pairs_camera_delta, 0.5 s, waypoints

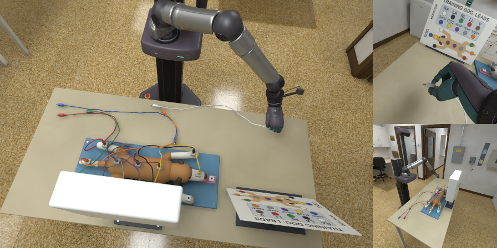R 433 22 1116, 26 49 83, -11 87 -48, 2, tips 16 34 125, 16 58 126, 6 45 63, -10 43 56, -22 41 51. Base. Camera 1079, 5 -44 -90

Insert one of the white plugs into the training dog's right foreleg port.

position x=-164 y=+96 z=-85 rotation rx=+0.3 ry=-26.7 rz=+10.8 grip=-2 thumb thumb_x=+1 thumb_y=+8 thumb_z=-2 index index_x=+1 index_y=-8 index_z=-2 middle middle_x=+0 middle_y=+0 middle_z=+0 ring ring_x=-1 ring_y=+0 ring_z=+0 little little_x=+0 little_y=+0 little_z=+0
